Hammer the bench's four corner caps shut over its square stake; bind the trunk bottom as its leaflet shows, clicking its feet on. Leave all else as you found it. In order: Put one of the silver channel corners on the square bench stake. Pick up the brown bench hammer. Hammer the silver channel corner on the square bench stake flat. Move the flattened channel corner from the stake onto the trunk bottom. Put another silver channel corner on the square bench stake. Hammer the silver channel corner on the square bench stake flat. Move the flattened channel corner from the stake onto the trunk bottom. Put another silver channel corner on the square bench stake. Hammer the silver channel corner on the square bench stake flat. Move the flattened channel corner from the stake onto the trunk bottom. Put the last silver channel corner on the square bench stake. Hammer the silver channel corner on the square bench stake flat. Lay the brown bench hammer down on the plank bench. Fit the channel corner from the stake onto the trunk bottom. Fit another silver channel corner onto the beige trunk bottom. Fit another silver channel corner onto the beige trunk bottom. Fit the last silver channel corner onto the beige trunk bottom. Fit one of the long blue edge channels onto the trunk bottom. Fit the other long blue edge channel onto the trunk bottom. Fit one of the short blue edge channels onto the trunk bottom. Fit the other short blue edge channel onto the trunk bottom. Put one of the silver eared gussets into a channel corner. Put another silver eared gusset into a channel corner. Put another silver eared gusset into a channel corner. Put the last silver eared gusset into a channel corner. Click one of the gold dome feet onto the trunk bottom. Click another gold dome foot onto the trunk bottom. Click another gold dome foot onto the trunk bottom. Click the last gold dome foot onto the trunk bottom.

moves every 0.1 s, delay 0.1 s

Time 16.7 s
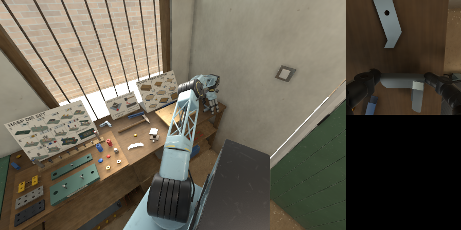C542 R582694505500600500551500414071t500450676i530603672m500545678r470603672e525595408 E439542

R488450489500502500500
R478452481499503500500i500495502r500495502
R468462472499505500500
R461476466499506500500
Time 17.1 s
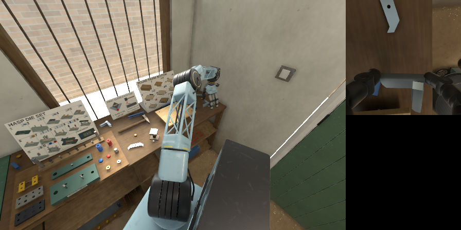C542 R574676497500600501547501412071t500450676i530596675m500545678r470596675e515576403 E439542

R455487461499507500500
R453495458499508500500
R450499457499508500500
R450499457499508499500
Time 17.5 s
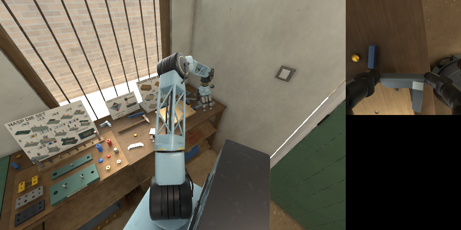C542 R558673483499600501538501408071t500450676i530596676m500545678r470596676e501560395 E439542

R450500457498509499500
R451500457498510500500
R451500458499510500500
R451500458499509500500
